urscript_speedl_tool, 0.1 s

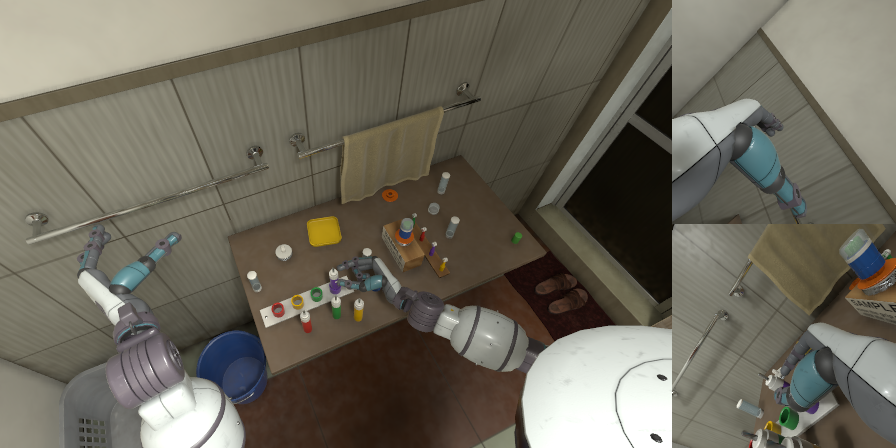R 4 1002 522, -99 13 2, 2 5 100, 13, tips 19 35 153, 23 81 156, 9 56 78. L -378 581 381, 11 10 99, 99 -3 -11, 119, tips 21 13 152, 30 -130 154, 6 -130 154. Base. Camera 1106, -2 82 57, 100 2 0

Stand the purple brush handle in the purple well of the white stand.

speedl(in_tool([0.023, -0.023, -0.146, -0.02, -0.13, 0.02]), a=5) # right
rq_move(201) # right
set_thumb([0.009, -0.018, 0.002]) # right
set_index([-0.001, 0.015, -0.002]) # right
set_middle([0.000, 0.000, 0.000]) # right
speedl(in_tool([0.000, 0.000, 0.000, 0.00, 0.00, 0.00]), a=5) # left
rq_move(0) # left
set_thumb([0.000, 0.000, 0.000]) # left
set_index([0.000, 0.000, 0.000]) # left
set_middle([0.000, 0.000, 0.000]) # left
set_base([0.000, 0.000, 0.00])
